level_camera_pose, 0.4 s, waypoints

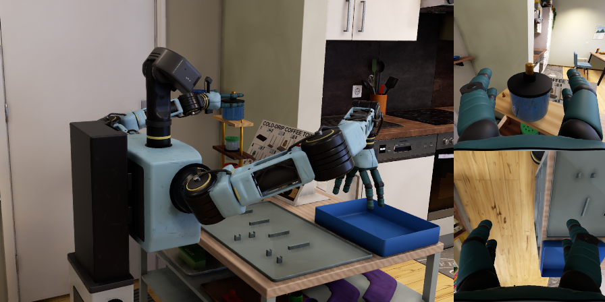R 359 438 1364, 0 100 0, -50 0 87, 112, tips 19 -66 131, 19 66 131, -19 66 131, -19 -66 131. L 8 289 2113, 64 -1 77, 77 2 -64, 112, tips 19 66 131, 19 -66 131, -19 -65 131, -19 66 131. Base. Camera 1509, 1 23 97, 100 -3 0
R590610591500600500450500587112t500500500i500500500m500500500r500500500 L502572778564499577577502436112t500500500i500500500m500500500r500500500 B500500500

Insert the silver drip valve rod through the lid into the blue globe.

L490568764564500577577502436112i500501500r500499500
